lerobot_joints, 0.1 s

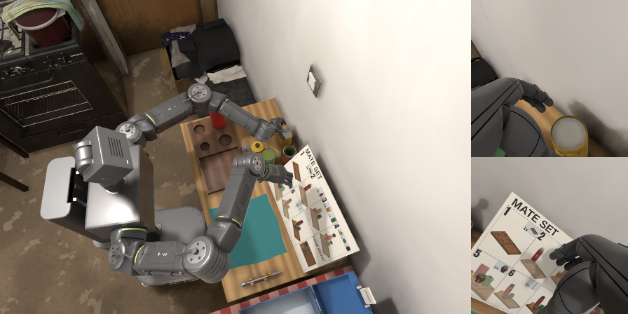R joints 124 18 -110 92 -94 69 -105, 569 -14 314, 0 0 -100, 100 0 0, 81, tips 13 -10 103, 18 89 104, 3 90 105, -11 90 102, -24 88 86. L joints 85 37 -97 76 43 -79 138, 684 286 119, 46 -11 -88, -18 -98 2, 69, tips 13 2 104, 20 -80 105, 6 -80 105, -9 -33 56, -18 -33 50. Torso joints 678. Base. Camera 417 -397 1300, 3 44 -90, 99 -14 -4
{"right_j1.pos": 124.1, "right_j2.pos": 18.3, "right_j3.pos": -110.2, "right_j4.pos": 91.9, "right_j5.pos": -93.8, "right_j6.pos": 69.0, "right_j7.pos": -105.3, "right_grip.pos": 100, "right_thumb_x.pos": 12.5, "right_thumb_y.pos": -10.3, "right_thumb_z.pos": 103.3, "right_index_x.pos": 17.8, "right_index_y.pos": 89.0, "right_index_z.pos": 104.3, "right_middle_x.pos": 3.3, "right_middle_y.pos": 89.6, "right_middle_z.pos": 105.3, "right_ring_x.pos": -10.6, "right_ring_y.pos": 89.9, "right_ring_z.pos": 102.2, "right_little_x.pos": -23.7, "right_little_y.pos": 87.8, "right_little_z.pos": 85.8, "left_j1.pos": 84.6, "left_j2.pos": 36.8, "left_j3.pos": -97.0, "left_j4.pos": 76.0, "left_j5.pos": 42.9, "left_j6.pos": -79.3, "left_j7.pos": 138.1, "left_grip.pos": 86, "left_thumb_x.pos": 13.1, "left_thumb_y.pos": 1.6, "left_thumb_z.pos": 104.0, "left_index_x.pos": 20.3, "left_index_y.pos": -80.0, "left_index_z.pos": 105.4, "left_middle_x.pos": 5.7, "left_middle_y.pos": -80.3, "left_middle_z.pos": 105.0, "left_ring_x.pos": -8.6, "left_ring_y.pos": -33.5, "left_ring_z.pos": 55.5, "left_little_x.pos": -18.2, "left_little_y.pos": -32.6, "left_little_z.pos": 49.7, "t1.pos": 678.0, "forward.pos": 0.0, "left.pos": 0.0, "turn_left.pos": 0.0}

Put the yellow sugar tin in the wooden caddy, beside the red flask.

{"right_j1.pos": 124.1, "right_j2.pos": 18.3, "right_j3.pos": -110.2, "right_j4.pos": 92.0, "right_j5.pos": -93.8, "right_j6.pos": 69.0, "right_j7.pos": -105.2, "right_grip.pos": 100, "right_thumb_x.pos": 12.5, "right_thumb_y.pos": -10.3, "right_thumb_z.pos": 103.3, "right_index_x.pos": 17.8, "right_index_y.pos": 89.0, "right_index_z.pos": 104.3, "right_middle_x.pos": 3.3, "right_middle_y.pos": 89.6, "right_middle_z.pos": 105.3, "right_ring_x.pos": -10.6, "right_ring_y.pos": 89.9, "right_ring_z.pos": 102.2, "right_little_x.pos": -23.7, "right_little_y.pos": 87.8, "right_little_z.pos": 85.8, "left_j1.pos": 85.8, "left_j2.pos": 30.9, "left_j3.pos": -100.8, "left_j4.pos": 65.7, "left_j5.pos": 45.5, "left_j6.pos": -77.7, "left_j7.pos": 138.6, "left_grip.pos": 86, "left_thumb_x.pos": 13.0, "left_thumb_y.pos": 2.5, "left_thumb_z.pos": 104.4, "left_index_x.pos": 20.4, "left_index_y.pos": -80.1, "left_index_z.pos": 105.4, "left_middle_x.pos": 5.8, "left_middle_y.pos": -80.1, "left_middle_z.pos": 105.0, "left_ring_x.pos": -8.7, "left_ring_y.pos": -33.5, "left_ring_z.pos": 55.5, "left_little_x.pos": -17.8, "left_little_y.pos": -32.6, "left_little_z.pos": 49.9, "t1.pos": 678.7, "forward.pos": 0.0, "left.pos": 0.0, "turn_left.pos": 0.0}
